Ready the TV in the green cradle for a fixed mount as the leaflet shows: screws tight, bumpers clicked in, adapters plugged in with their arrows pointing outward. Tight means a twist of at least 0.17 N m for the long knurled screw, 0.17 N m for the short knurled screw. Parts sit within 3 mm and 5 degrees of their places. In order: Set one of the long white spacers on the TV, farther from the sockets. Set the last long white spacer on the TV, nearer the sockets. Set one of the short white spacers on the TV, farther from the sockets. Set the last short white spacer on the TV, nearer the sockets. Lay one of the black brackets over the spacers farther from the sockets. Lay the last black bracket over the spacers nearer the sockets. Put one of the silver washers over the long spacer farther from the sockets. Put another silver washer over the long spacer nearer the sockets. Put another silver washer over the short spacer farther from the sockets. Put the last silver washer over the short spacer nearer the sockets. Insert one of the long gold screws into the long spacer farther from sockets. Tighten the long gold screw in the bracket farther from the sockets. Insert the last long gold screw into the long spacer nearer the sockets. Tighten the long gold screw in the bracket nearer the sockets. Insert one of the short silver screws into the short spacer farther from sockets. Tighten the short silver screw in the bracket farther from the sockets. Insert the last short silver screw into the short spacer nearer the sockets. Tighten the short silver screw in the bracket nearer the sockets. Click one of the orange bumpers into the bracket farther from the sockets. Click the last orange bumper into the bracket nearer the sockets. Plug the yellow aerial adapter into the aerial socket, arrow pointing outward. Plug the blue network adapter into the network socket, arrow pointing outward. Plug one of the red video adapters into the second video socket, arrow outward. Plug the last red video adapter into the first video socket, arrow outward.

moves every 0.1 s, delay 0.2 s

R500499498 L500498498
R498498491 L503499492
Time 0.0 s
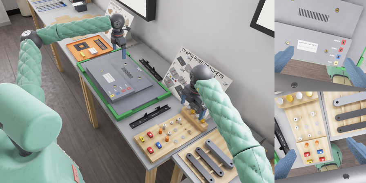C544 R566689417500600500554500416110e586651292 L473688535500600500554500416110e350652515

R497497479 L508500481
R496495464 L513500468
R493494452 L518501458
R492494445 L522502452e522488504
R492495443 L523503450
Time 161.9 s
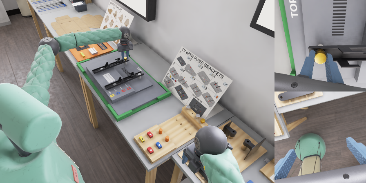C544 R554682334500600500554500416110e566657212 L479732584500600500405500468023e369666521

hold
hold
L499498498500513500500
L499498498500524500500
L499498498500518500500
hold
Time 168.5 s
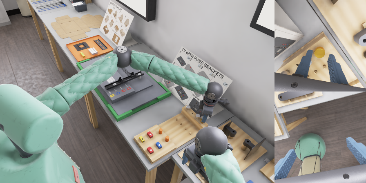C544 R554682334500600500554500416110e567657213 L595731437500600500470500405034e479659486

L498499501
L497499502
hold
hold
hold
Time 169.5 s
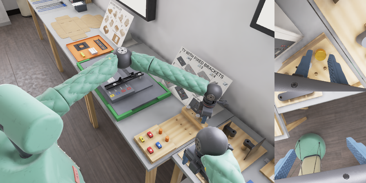C544 R554682334500600500554500416110e567657213 L595734438500600500470500405034e479660486

hold
hold
L499498500500500500480
hold
hold
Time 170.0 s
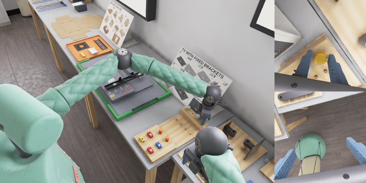C544 R554682334500600500554500416110e567657213 L595737438500600500470500405034e479662486

hold
hold
hold
hold
hold
hold
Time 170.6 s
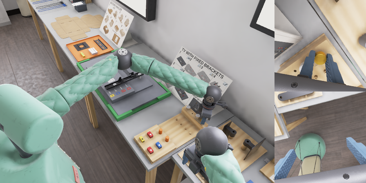C544 R554682334500600500554500416110e567657213 L595737438500600500470500405023e479663486

hold
L499486500e505497495
L499472500e504490495
L498458501e503483495
L496451502e501480496
L491448508500498500500e494479501
L485456516500495500500e489484506
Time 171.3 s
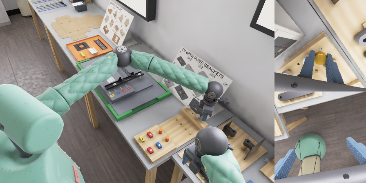C544 R554682334500600500554500416110e567657213 L595724438500600500470500405023e478654486

L477469527499489500500e482490513
L471483533499484500500e475494518
L466493537500482500500
L464496539500481500500
L463498541500481500500e466504522
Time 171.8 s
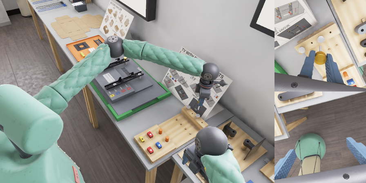C544 R554682334500600500554500416110e567657213 L586708449500600500485500401023e467647493

L462499541500482500500e466502520
L463499540500482500500e466502518
L463499541500481501500e465505517
L462498542500481501500e467505515
L463498541500482500500e465504514
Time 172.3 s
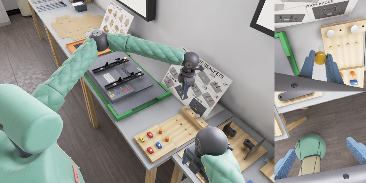C544 R554682334500600500554500416110e566657212 L567708470501600500520500402023e445646506

L462498542500482500500e465504513
L463499540500482500500e467505511
L463499540500482500500e469504509
L463499541500482500500e468505508
L464498541500482500500e469506507
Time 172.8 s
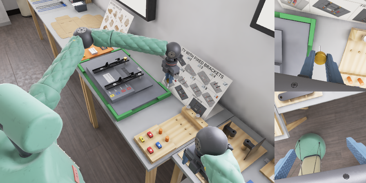C544 R554682334500600500554500416110e566657212 L548708493500600500553500415023e422647515

L463499541500482500500e469506506
L463499541500482500500e470506505
L462499541500481500500e471507504
L463498541500481500500e473507503
L463498540500482501500e475508502
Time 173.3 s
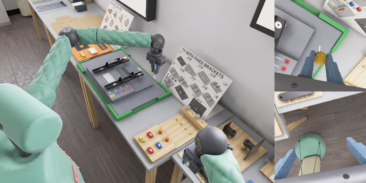C544 R554682334500600500554500416110e566657212 L526708518500600500581500441023e397650520

L465498538500483501500e479506501
L467499536501484500500e479504500
L477503525501489500500
L487507513500494500500
L495504504500497500500
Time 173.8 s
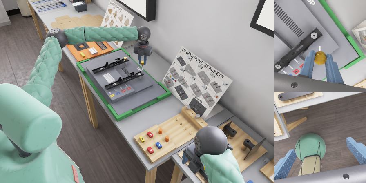C544 R554682334500600500554500416110e566657212 L509708538500600500594500467023e383652520

hold
L500498498
hold
hold
hold
L500498498
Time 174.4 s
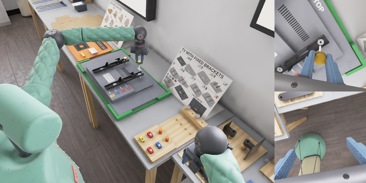C544 R554682334500600500554500416110e566657212 L506710542500600500596500473023e380653520

L501498497
hold
hold
hold
L499507499
L499516499
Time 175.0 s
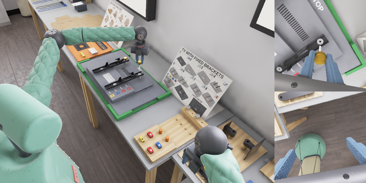C544 R554682334500600500554500416110e566657212 L506710541500600500596500473023e381653521

L499520499
L500518499
L499514499
L499509499
L499505499
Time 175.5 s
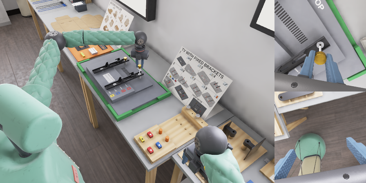C544 R554682334500600500554500416110e566657212 L506720541500600500596500473023e381657521

L500504499
L500502499
hold
hold
L499498499
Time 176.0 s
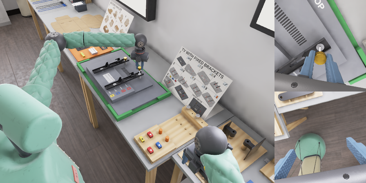C544 R554682334500600500554500416110e566657212 L506723541500600500596500473023e381658521

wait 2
L499507499e510501501
L499516499e510502501
L500516499
L500511499
L500507499
L499504499
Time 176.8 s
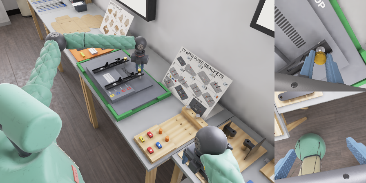C544 R554682334500600500554500416110e566657212 L506729541500600500596500473023e381659521

L499501499
hold
L499499498
hold
L499499498500504500500
L499499498500523500500
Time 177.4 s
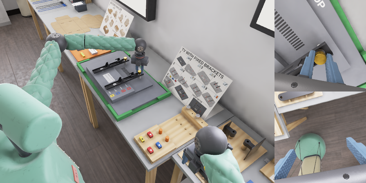C544 R554682334500600500554500416110e566657212 L506731542500600500596500473023e382660521

L499499498500543500500e509503501
L499499498500552500500
L499499498500555500500e507500500
L499499498500555500500
L499499498500555500500
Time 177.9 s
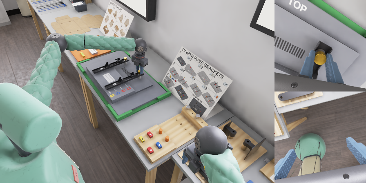C544 R554682334500600500554500416110e566657212 L506731542500600500570500428023e381660521

L499499498500555500500e509502501
L499499499500555500500
L499499499500555500500
L499499499500555500500e507501500
L499499499500555500500
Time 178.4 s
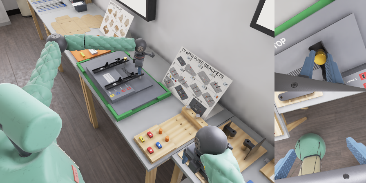C544 R554682334500600500554500416110e566657212 L506731542500600500474500403023e381661521

L499499499501555500500
L499499499500554500500e508503501
L499499499500554500500
L499499499500554500500e506501500
L499499499500554500500
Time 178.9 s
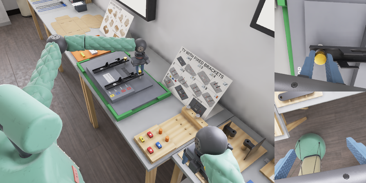C544 R554682334500600500554500416110e566657212 L506731542500600500402500482023e381662522

L499499499500554500500e508503501
L499498499500555500500
L499498499500555500500e506500500
L499499499500551500510
L499499499500531500508
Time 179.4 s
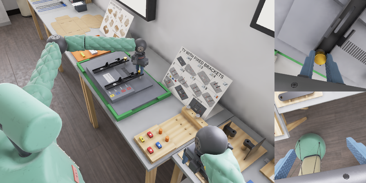C544 R554682334500600500554500416110e566657212 L506731542500600500426500568023e381663522

hold
hold
L500497499500496500500
L500497499500477500500e507498500
L500498498500457500500
